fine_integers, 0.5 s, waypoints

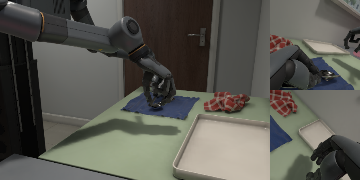R 591 -114 103, -6 0 -100, 97 23 -6, 28, tips 17 24 124, 26 69 124, 6 69 125, -13 41 66. L 514 144 44, -3 -85 -53, -97 16 -20, 0, tips 17 -42 123, 24 -48 124, 6 -51 124, -14 -42 57. Base. Camera 804 -838 333, -35 90 -26, 93 37 0
59083,-11369,10316,-19251,-24243,623,2831,1667,2442,12367,2558,6950,12440,560,6896,12461,-1314,4063,6647,51386,14392,4409,14041,-18414,9920,0,1740,-4175,12305,2356,-4805,12409,560,-5080,12425,-1352,-4244,5654,0,0,0

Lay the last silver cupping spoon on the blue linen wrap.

59084,-11364,10312,-19244,-24242,623,2880,1608,2383,12421,2549,6876,12417,560,6910,12467,-1318,4062,6567,51630,14227,2467,12764,-18628,9695,33,1792,-5162,12009,2356,-4206,12209,560,-4520,12135,-1328,-4163,5703,0,0,-2
